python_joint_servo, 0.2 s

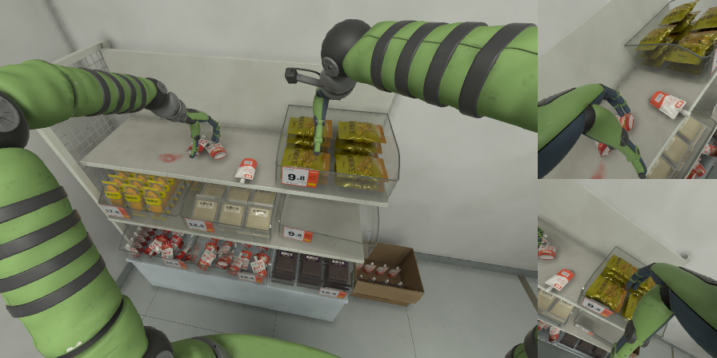R joints -42 16 -4 96 -44 56 53, 565 -14 1303, 0 0 -100, 100 0 0, 118, tips 15 -28 141, 23 110 144, 6 110 144. L joints 7 16 -4 98 8 33 -46, 652 352 1146, 0 0 -100, -91 40 0, 92, tips 15 12 143, 23 -94 144, 6 -94 144. Torso joints 532. Camera 52 16 1648, 69 13 -71, 18 -98 0
right.servo_j([-0.741, 0.279, -0.076, 1.667, -0.764, 0.975, 0.926])
right.gripper.move(0.118)
right.move_thumb(0.015, -0.028, 0.141)
right.move_index(0.023, 0.110, 0.144)
right.move_middle(0.006, 0.110, 0.144)
left.servo_j([0.130, 0.288, -0.064, 1.704, 0.144, 0.568, -0.807])
left.gripper.move(0.092)
left.move_thumb(0.015, 0.012, 0.143)
left.move_index(0.023, -0.094, 0.144)
left.move_middle(0.006, -0.094, 0.144)
torso.move(0.532)

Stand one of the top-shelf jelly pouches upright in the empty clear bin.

right.servo_j([-0.741, 0.280, -0.076, 1.666, -0.763, 0.976, 0.925])
left.servo_j([0.224, 0.479, 0.015, 1.466, 0.215, 0.671, -0.992])
left.move_thumb(0.015, 0.013, 0.143)
left.move_middle(0.006, -0.095, 0.144)
